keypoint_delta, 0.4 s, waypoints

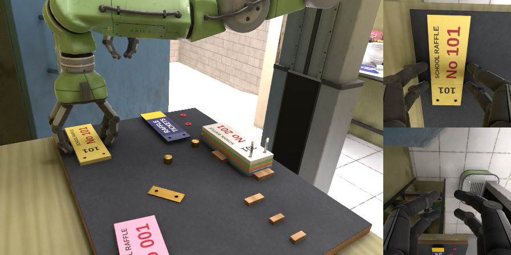R -228 220 1014, 7 99 -12, 83 0 55, 23, tips 18 -20 147, 18 20 147, -18 20 147, -18 -20 147. L -205 300 542, 0 100 0, 86 0 51, 64, tips 19 40 147, 18 -40 147, -18 -40 147, -18 40 147. Base. Camera 1235, 2 43 90, 100 -6 0

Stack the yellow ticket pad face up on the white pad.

R500500500500500500500500500t500500500i500500500m500500500r500500500 L500501500489500492512500506t500495500i500508500m500505500r500495500 B500500500
